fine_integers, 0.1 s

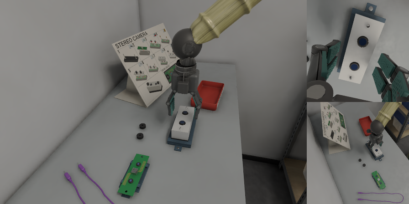R 790 -122 90, 0 0 -100, -99 -17 0, 74. Camera 609 433 498, 40 -74 -54, -89 -45 -5
78984,-12203,8977,-23988,20219,11,7435

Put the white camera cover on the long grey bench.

78935,-12210,8758,-24048,20216,-2,7433
